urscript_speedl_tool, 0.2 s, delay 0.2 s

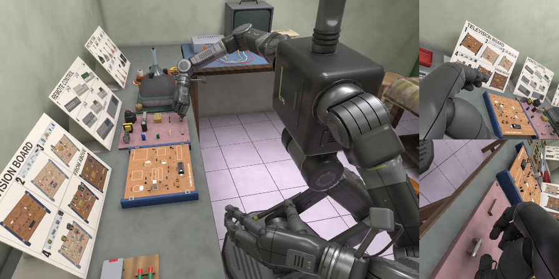R -146 658 1076, -35 93 -10, 23 -1 -97, 13, tips 17 27 106, 17 66 107, 7 44 74, -10 40 66, -21 39 60. L 92 403 325, -23 27 93, 97 7 22, 96, tips 15 12 123, 21 -106 124, 4 -106 125, -13 -107 122, -28 -104 102. Base. Camera 685, 0 60 80, 100 1 0

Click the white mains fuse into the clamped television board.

speedl(in_tool([-0.009, 0.003, -0.029, -0.28, 0.33, -1.04]), a=5) # right
rq_move(227) # right
set_thumb([0.001, 0.013, 0.003]) # right
set_index([0.001, -0.013, 0.001]) # right
set_middle([0.000, 0.000, 0.000]) # right
set_ring([0.000, 0.000, 0.000]) # right
set_little([0.000, 0.000, 0.000]) # right
speedl(in_tool([0.000, -0.002, 0.001, 0.00, 0.00, 0.00]), a=5) # left
rq_move(0) # left
set_thumb([0.000, 0.000, 0.000]) # left
set_index([0.000, 0.000, 0.000]) # left
set_middle([0.000, 0.000, 0.000]) # left
set_ring([0.000, 0.000, 0.000]) # left
set_little([0.000, 0.000, 0.000]) # left
set_base([0.000, 0.000, 0.00])
